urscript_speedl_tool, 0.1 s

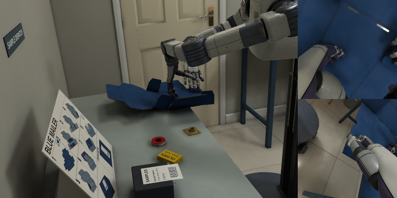R 186 632 1680, -12 99 10, 7 11 -99, 29, tips 55 104 74, 27 143 97, 5 152 104, -18 145 97, -40 123 86. L 128 579 1486, 69 72 -13, 70 -70 -13, 96, tips 15 17 120, 21 -111 121, 4 -116 122, -13 -112 118, -28 -109 99. Base. Camera 1440, -3 39 92, 100 9 0

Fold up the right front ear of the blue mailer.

speedl(in_tool([0.000, 0.000, 0.000, 0.00, 0.00, 0.00]), a=5) # right
rq_move(184) # right
set_thumb([0.000, 0.000, 0.000]) # right
set_index([0.000, 0.000, 0.000]) # right
set_middle([0.000, 0.000, 0.000]) # right
set_ring([0.000, 0.000, 0.000]) # right
set_little([0.000, 0.000, 0.000]) # right
speedl(in_tool([0.000, 0.000, 0.000, 0.00, 0.00, 0.00]), a=5) # left
rq_move(0) # left
set_thumb([0.000, 0.000, 0.000]) # left
set_index([0.000, 0.000, 0.000]) # left
set_middle([0.000, 0.000, 0.000]) # left
set_ring([0.000, 0.000, 0.000]) # left
set_little([0.000, 0.000, 0.000]) # left
set_base([0.000, 0.000, 0.00])
